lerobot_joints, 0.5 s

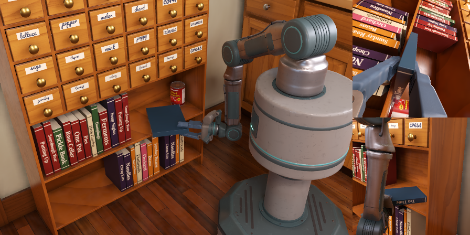R joints 57 113 77 -54 -96 82, 463 -300 26, 100 -6 0, 0 0 100, 25. Torso joints 20. Camera 291 1159 1038, 11 -83 -55, -99 -13 -1
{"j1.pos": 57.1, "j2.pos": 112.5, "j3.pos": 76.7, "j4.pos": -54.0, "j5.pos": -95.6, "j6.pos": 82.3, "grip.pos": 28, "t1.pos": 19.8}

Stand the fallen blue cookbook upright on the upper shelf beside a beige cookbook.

{"j1.pos": 49.7, "j2.pos": 113.2, "j3.pos": 82.0, "j4.pos": -36.5, "j5.pos": -102.5, "j6.pos": 80.4, "grip.pos": 0, "t1.pos": 19.8}
